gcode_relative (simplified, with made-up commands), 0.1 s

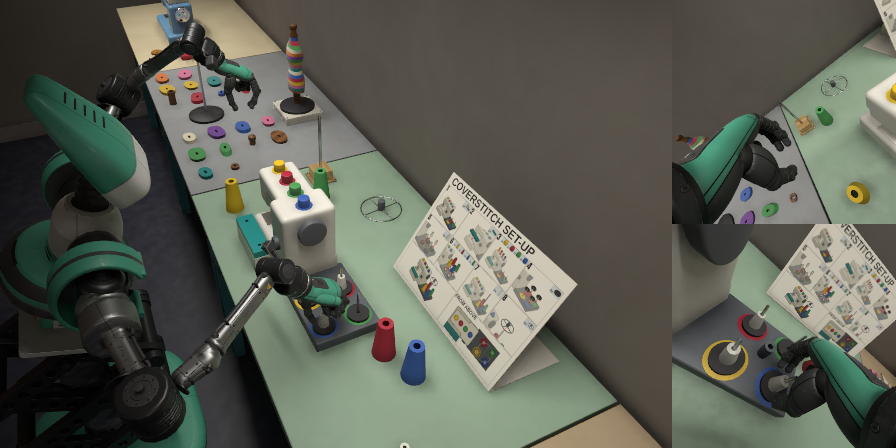R 542 -327 67, 0 0 -100, 100 0 0, 38, tips 15 20 124, 24 73 125, 6 73 125, -10 41 64, -22 40 58. L 559 264 315, -1 0 -100, -100 0 1, 29, tips 15 -25 124, 23 -68 125, 7 -68 125, -10 -40 66, -21 -39 60. Base. Camera 231 -1095 1008, 32 71 -63, 91 -41 0

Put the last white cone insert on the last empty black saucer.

T1 G91 G1 X0.3 Y0.0 Z1.5 A0.0 B0.0 C0.0 S38.4
T1 M100 (ring) 0.0 0.1 1.1
